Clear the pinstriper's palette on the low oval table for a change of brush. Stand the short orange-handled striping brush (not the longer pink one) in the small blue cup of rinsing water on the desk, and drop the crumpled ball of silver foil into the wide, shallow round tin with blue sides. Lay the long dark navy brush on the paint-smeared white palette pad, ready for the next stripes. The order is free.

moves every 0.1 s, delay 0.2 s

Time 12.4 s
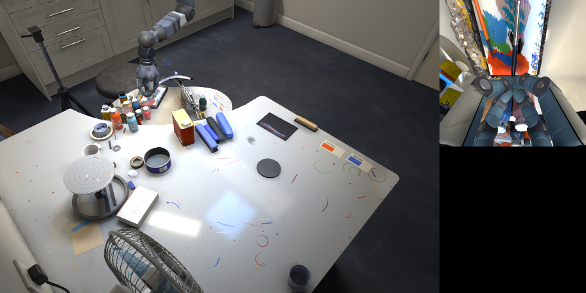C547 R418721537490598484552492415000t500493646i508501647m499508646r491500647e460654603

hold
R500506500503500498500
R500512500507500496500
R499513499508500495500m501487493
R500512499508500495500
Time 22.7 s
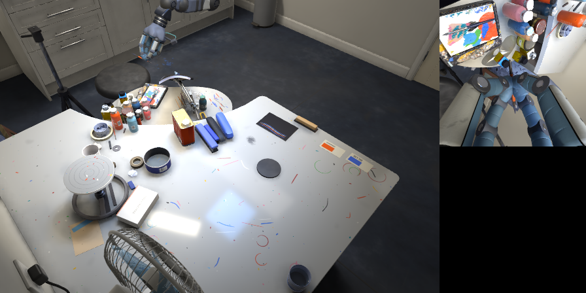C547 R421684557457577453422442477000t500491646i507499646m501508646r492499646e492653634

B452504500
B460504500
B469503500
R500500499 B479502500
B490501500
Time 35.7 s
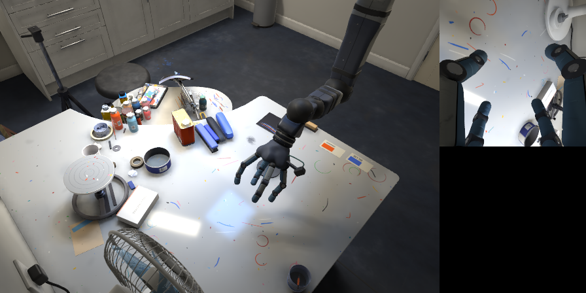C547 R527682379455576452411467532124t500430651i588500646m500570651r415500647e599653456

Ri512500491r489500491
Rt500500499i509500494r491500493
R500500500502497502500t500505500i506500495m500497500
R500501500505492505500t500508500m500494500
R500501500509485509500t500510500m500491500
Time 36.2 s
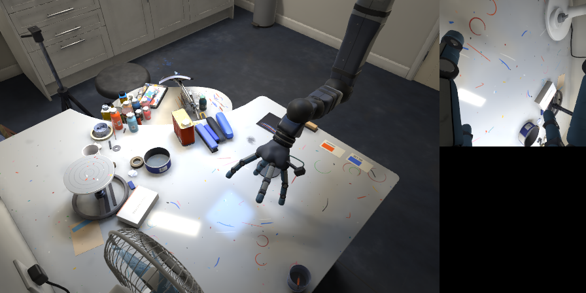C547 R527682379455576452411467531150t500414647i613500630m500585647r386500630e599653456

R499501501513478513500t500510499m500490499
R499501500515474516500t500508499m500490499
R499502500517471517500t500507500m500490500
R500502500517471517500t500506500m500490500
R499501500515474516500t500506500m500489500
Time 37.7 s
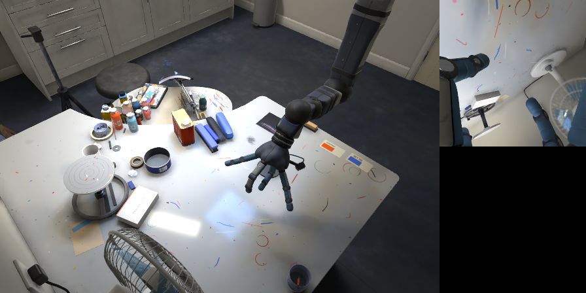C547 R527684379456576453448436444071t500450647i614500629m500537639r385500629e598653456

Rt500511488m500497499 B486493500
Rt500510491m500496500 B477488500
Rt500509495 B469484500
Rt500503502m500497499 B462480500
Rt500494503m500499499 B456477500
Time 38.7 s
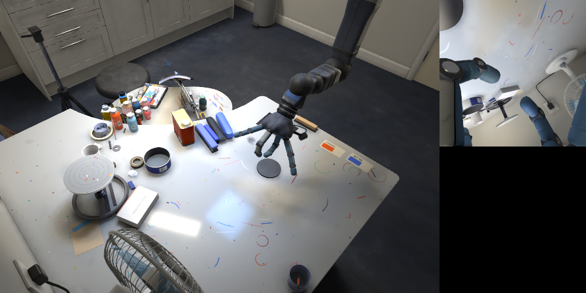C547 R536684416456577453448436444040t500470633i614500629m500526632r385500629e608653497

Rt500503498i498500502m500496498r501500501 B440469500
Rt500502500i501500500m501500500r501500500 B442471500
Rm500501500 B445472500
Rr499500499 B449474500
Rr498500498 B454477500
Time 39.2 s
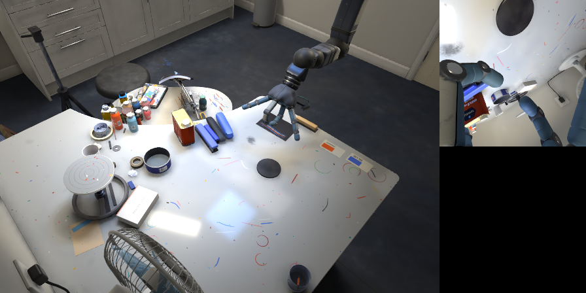C547 R545684452456577453448436444035t500474632i615500629m500524632r387500631e617653533

B460480500
Rr496500496 B467483500
Rr496500496 B475487500
B483491500
B491496500
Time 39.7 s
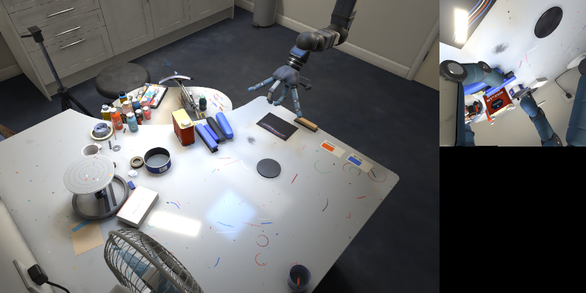C547 R551684476456577453448436444036t500474633i614500630m500526632r389500632e622653553

B497497500
B500494500
B500486500
B499478500
B498471500
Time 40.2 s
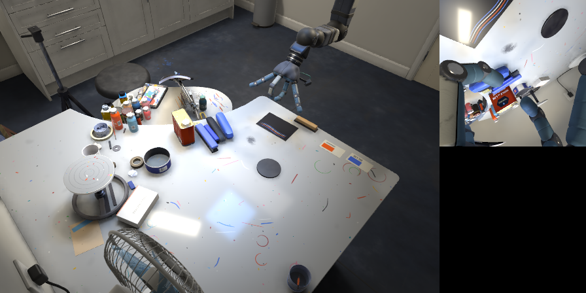C547 R551684482456576453448436444036t500474633i613500630m500526632r389500632e621653560

B498465500
B498458499
B497452499
B497448500
B497443500
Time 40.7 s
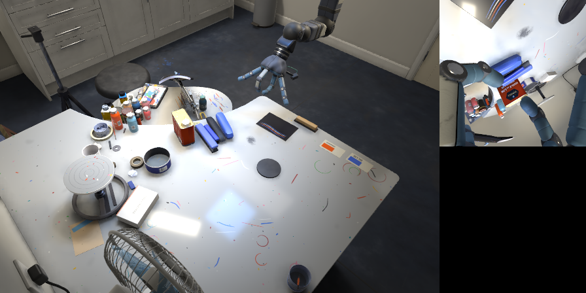C547 R539684493456576453448436444036t500474633i613500630m500526632r389500632e610653570

B497439499
B496436499
B496434499
B497431500
B497430500
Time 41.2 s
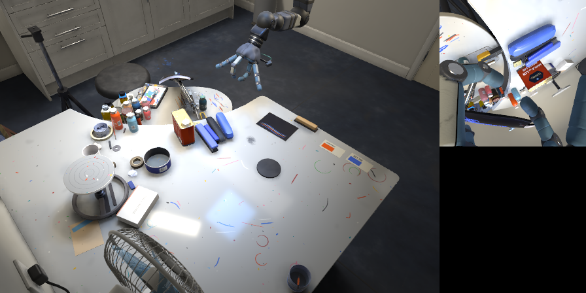C547 R513684519456576453448436444036t500474633i613500630m500526632r389500632e582653598

B496430499
B496431499
B497432499
B497433499
B496436500
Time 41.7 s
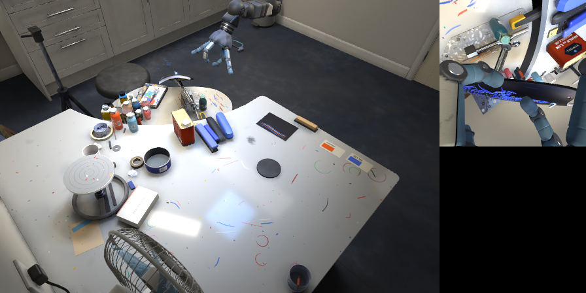C547 R487684543456576453448436444036t500474633i613500630m500526632r389500632e559653620

B497440500
B497444499
B497449499
B498454500
B498460500
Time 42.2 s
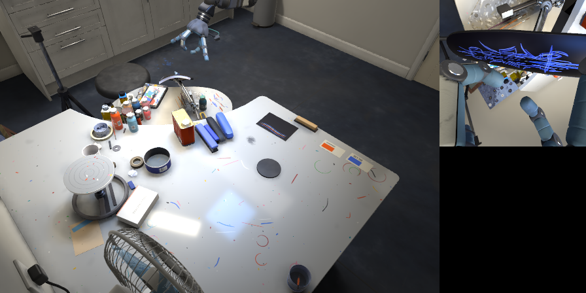C547 R460684570456576453448436444036t500474633i613500630m500526632r389500632e530653648

B498466500
B498473500
B499480500
B500487499
hold
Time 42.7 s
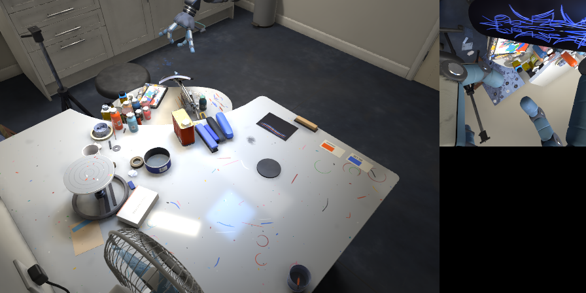C547 R447684583456576453448436444036t500474633i613500630m500526632r389500632e519653659

B505498500
B516497501
B529494501
B541492500
B550490500
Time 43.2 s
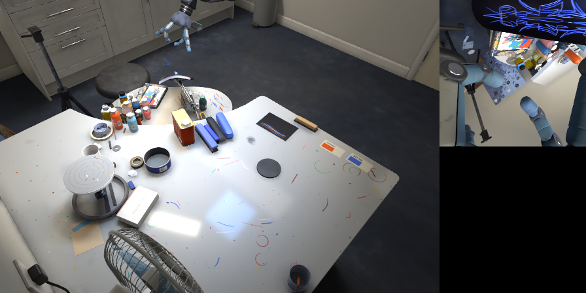C547 R443684583456577453448436444036t500474633i613500630m500526632r389500632e514653660

B556489500
B559488501
B559488501
B557489500
B551490500
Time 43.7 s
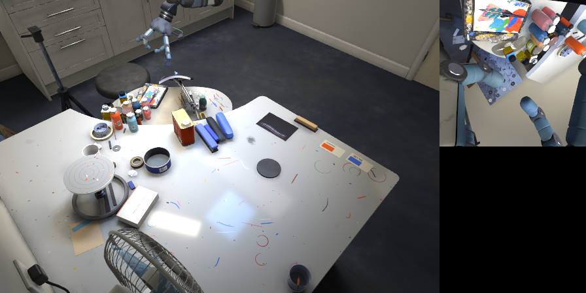C547 R417684564456576453448435444036t500474633i613500630m500526632r389500632e487653638

B541492500
B530494501
B518496501
hold
hold
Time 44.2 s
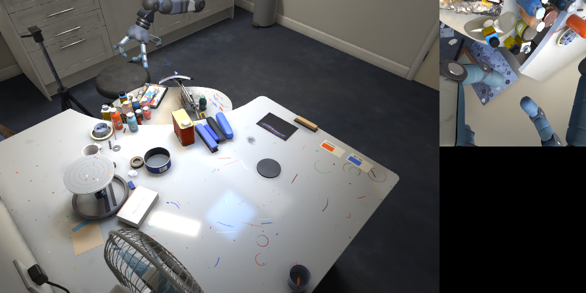C547 R399684549456576453448436444036t500474633i613500630m500526632r389500632e471653626

hold
hold
hold
R501504501499504496500
R502510502498509492500
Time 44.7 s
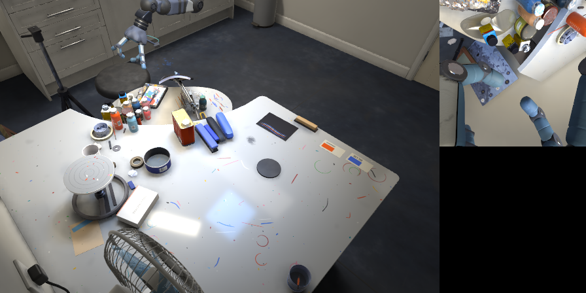C547 R398684549456576453448436444036t500474633i613500630m500526632r389500632e470653626

R503516504497514489500
R505521505496518485500
R506525507495523482500
R505528507496527480500
R506531507498529479500
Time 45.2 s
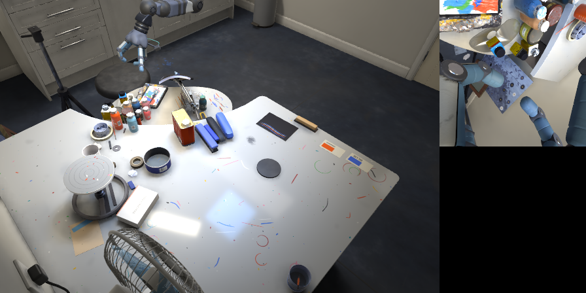C547 R400691550460582458428444459036t500474633i613500630m500526632r389500632e469653625

R505532506501529479500
R505535505506526480500
R502536503510521480500
R500532500512514482500
R499526500513509486500
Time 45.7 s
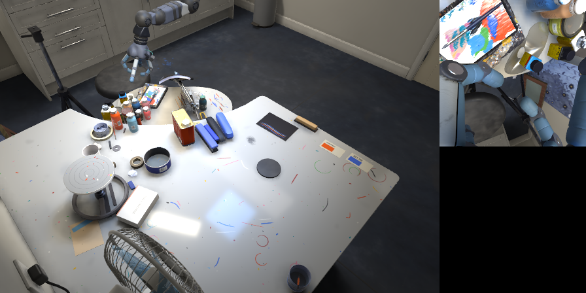C547 R403709555476594476403477507036t500474633i613500630m500526632r389500632e464651619

R501520499510505490500
R501514500506502494500
R500507501503501497500
hold
hold
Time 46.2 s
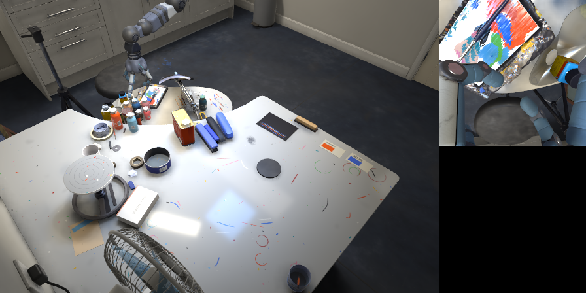C547 R403722555497600497402498521036t500474633i613500630m500526632r389500632e450643605

hold
R499508500501500499500
R499517500
R499519500501499499500
R500520501
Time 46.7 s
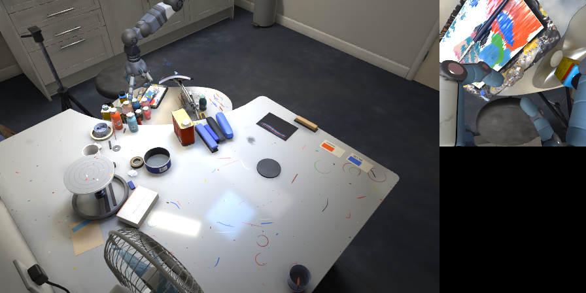C547 R403726555499600499402499521036t500474633i613500630m500526632r389500632e447641602

R499515499
R500509500
R501505500
hold
hold
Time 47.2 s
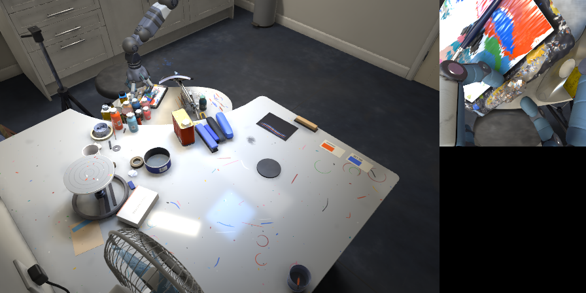C547 R403733555500600500402500520036t500474632i613500630m500526632r389500632e444638598

hold
R500502500
R500504500t500500501
hold
hold
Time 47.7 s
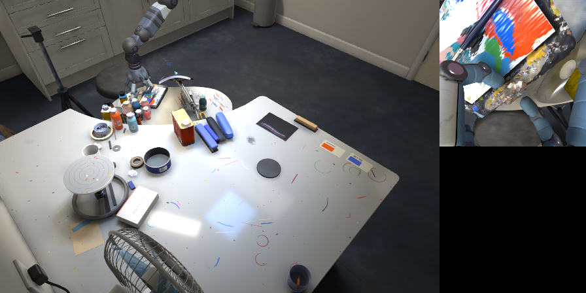C547 R403734555500600499402500520035t500475631i613500630m500526632r389500632e443637597

Rt500498503
hold
Rt500498504
R500502501
R500501501t500499503i501500499m500499500r497500497
Rt500503501m500495500
Rt500504501
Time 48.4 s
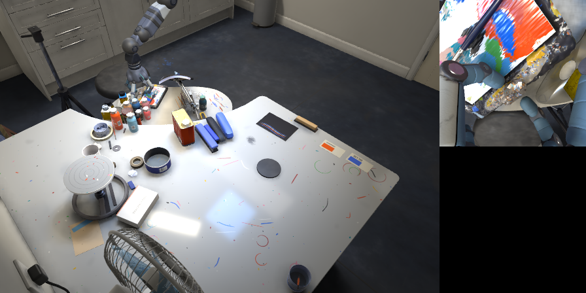C547 R403734555500600499402500520035t500475632i613500630m500526632r389500632e443637598

Rm500495500
Rt500503501m500495500r496500496
Rt500503501m500495500
Rm500495500
Rt500503501m500495500
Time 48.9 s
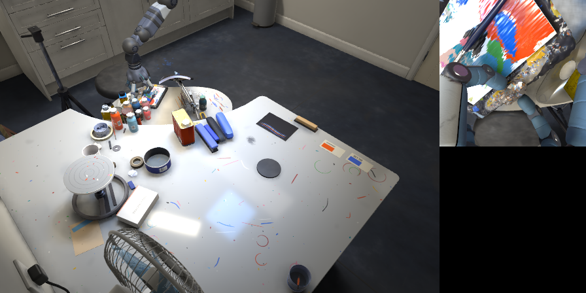C547 R404734555500600499402500520025t500479632i613500631m500520632r390500633e443637598

Rt500498501m500499500
Rt500500499i500500499m500497497r497500497
Rt500501499i497500503m500495496r501500500
Rt500503499i495500504r503500502
Rt500502500i495500504m500496498r503500502
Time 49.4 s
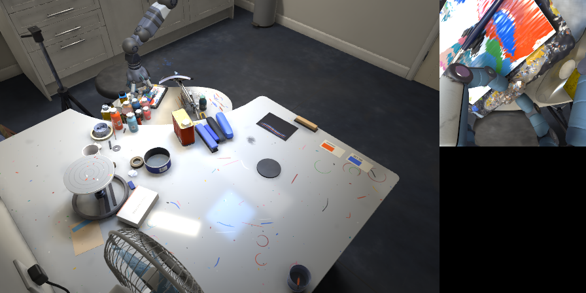C547 R403734555500600499402500520019t500481631i612500631m500516633r390500633e443637598

Ri495500503r501500501
Ri495500503r499500500
R500500501i496500503
R500494501i493500504
R500487500499500501500i495500503m500497499r501500501
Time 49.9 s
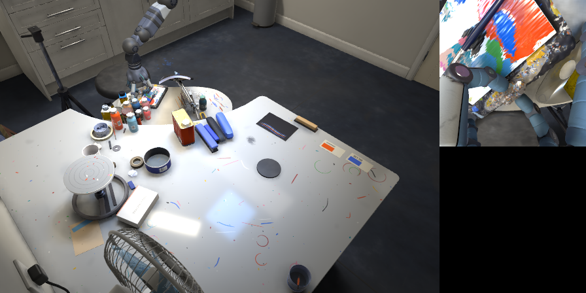C547 R403734555500600499402500520018t500482631i603500638m500516632r397500639e443637598

R500479499497499503500t500501500i499500500m500498500
R499473499495496505500t500501499i501500499r499500499
R499466498492492509500t500502499i502500498r496500497
R498460497489488513500m500497498
R499460497488482516500t500503499i501500500m500496498r496500497
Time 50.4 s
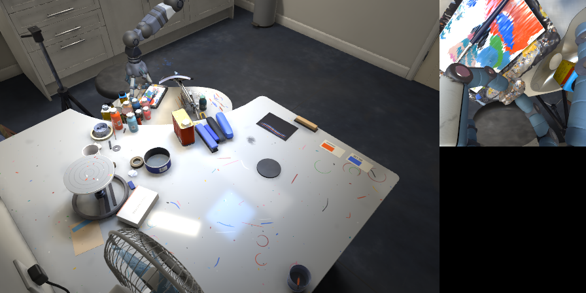C547 R403725555495600495402496518019t500481632i599500640m500516633r397500639e450644605

R497462497489477519500i499500501r498500499
R497464496493474521500t500503498i497500502m500495497r500499500
R496465494496472522500i495500503r501500500
R495466493498472522500t500503498r501500501
R495468495500474521500i497500502r502500501
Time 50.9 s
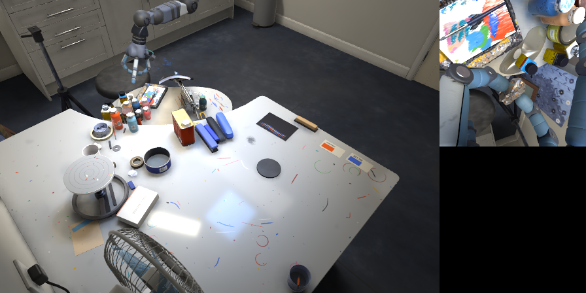C547 R401703553472591470407467486018t500482632i599500640m500516632r395500637e465652620

R497472495502478518500i498500501m500495498r504500503
R497477496503482515500r503500502
R497483497502488511500
R498489498501492507500i499500500r499500499
R500495499501496504500m500496498r500500499
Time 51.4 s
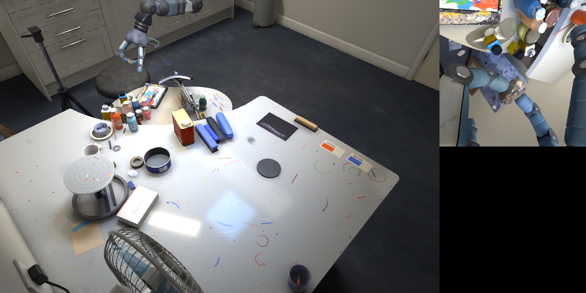C547 R399686549458578454442438447018t500482632i595500643m500516633r399500640e469653625

Rt500502499i503500498m500497498r499500499
Ri506500497r501500500
Ri506500497
Ri505500497r499500500 B499500500
B493502500
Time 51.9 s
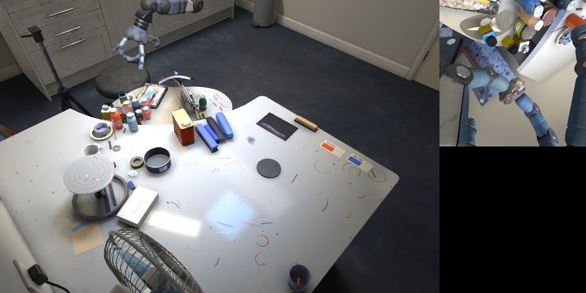C547 R398684549456576453448436444018t500482632i597500642m500516633r399500639e470653626

B481505500
Ri502500499r498500498 B468509500
Rr496500497 B457511500
Rm500497499r497500498 B449513501
Rr501500500 B444515501
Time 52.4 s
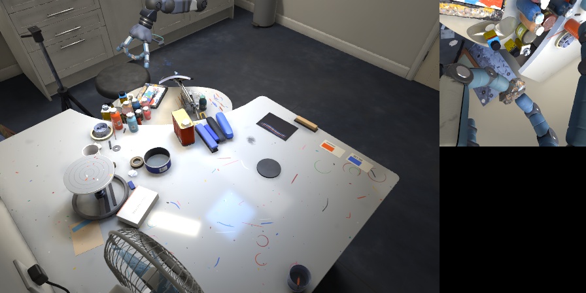C547 R405684553456577453448436444018t500482632i602500639m500516633r398500639e476653630

Rr501500500 B442516500
B443515500
R499500500r501500500 B448514500
B455512500
B466509500
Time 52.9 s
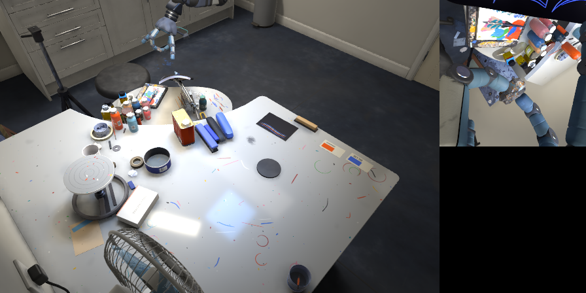C547 R431684571456577453448436444018t500482632i603500638m500516633r396500637e503653648

B478505501
B491502501
B499504500
B502510499
B502518500
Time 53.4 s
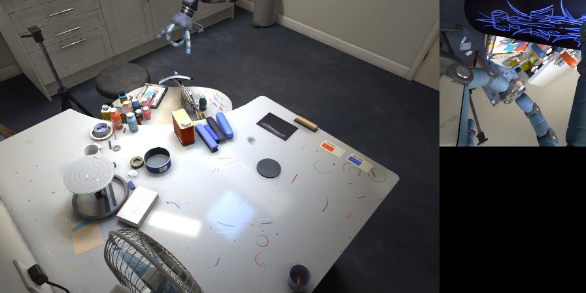C547 R446684580456576453448436443018t500482632i603500638m500516633r398500638e517653657

B501525500
B501532500
B502539500
B502545500
B502551499
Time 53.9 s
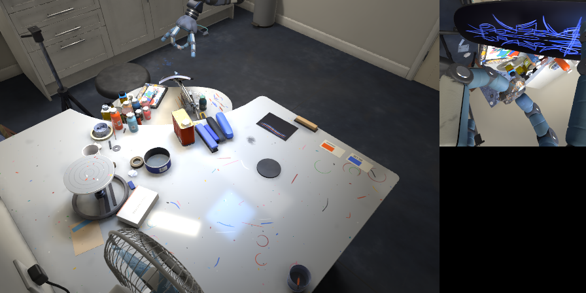C547 R453684572456576453448436444018t500482632i603500638m500516633r398500638e524653650

B502556499
B503560500
B503563500
B504566500
B504568499
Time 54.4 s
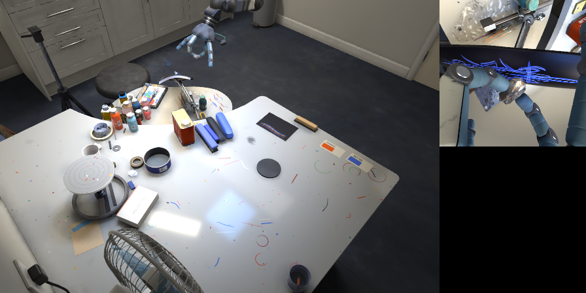C547 R474684552456576453448436444018t500482632i603500638m500516633r398500638e545653629

B503569499
B503569500
B504569500
B504568499
B503566499
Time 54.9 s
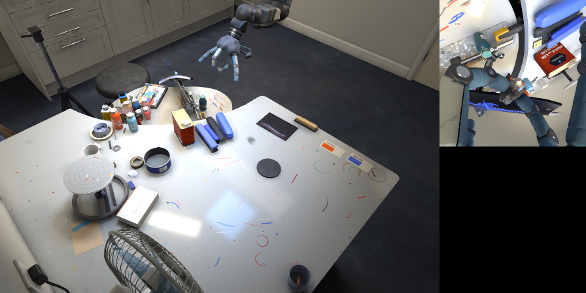C547 R501684526456577453448436444018t500482632i603500638m500516633r398500638e573653603

B503564500
B503560500
B503555500
B502550500
B502545500
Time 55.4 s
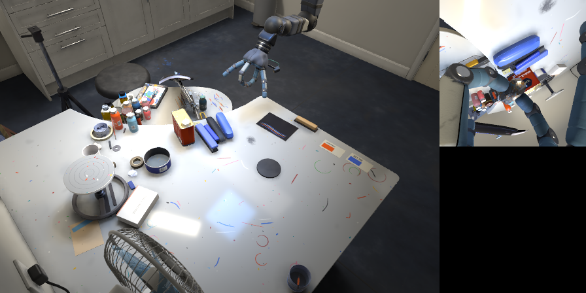C547 R527684500456576453448436444018t500482632i603500638m500516633r398500638e599653578

B502539499
B502532499
B501525500
B501518500
Rm500496497r499500500 B501510500
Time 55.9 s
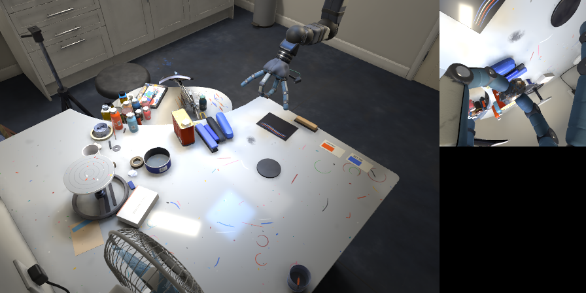C547 R544684484456576453448436444018t500482632i603500638m500516633r398500638e616653561

B501503500
B507500500
B517499500
B529498501
B539498501
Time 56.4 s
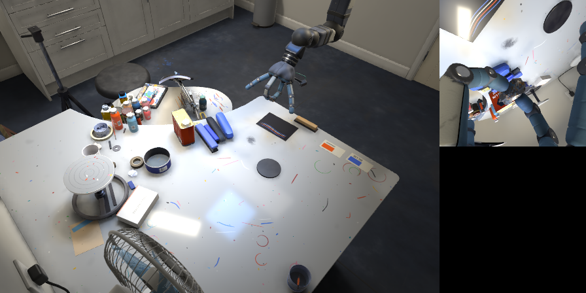C547 R547684480456577453448436444018t500482632i603500638m500516632r397500638e619653557

B547498501
B554498501
B559498501
B563497500
B565497500
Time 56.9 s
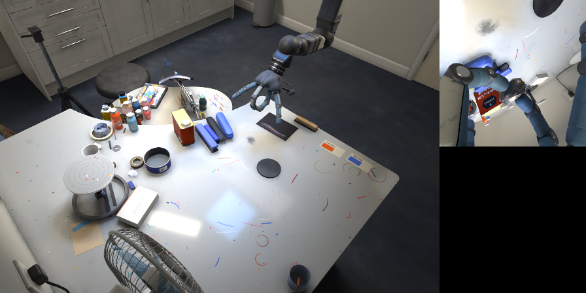C547 R531684464456576453448436444018t500482632i603500638m500516632r397500638e603653541

B565497501
B563497501
B559497501
B553498501
B546498501
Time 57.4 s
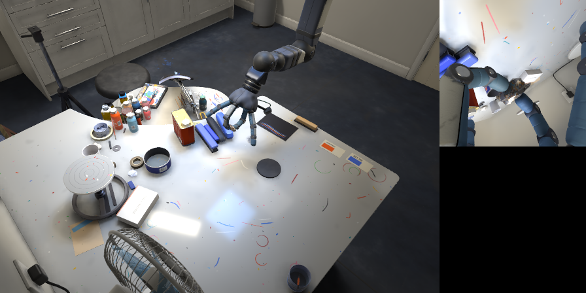C547 R507684438456576453448435444018t500482632i603500638m500516632r397500638e578653515

B538498501
B529499500
B518499500
B507500500
hold
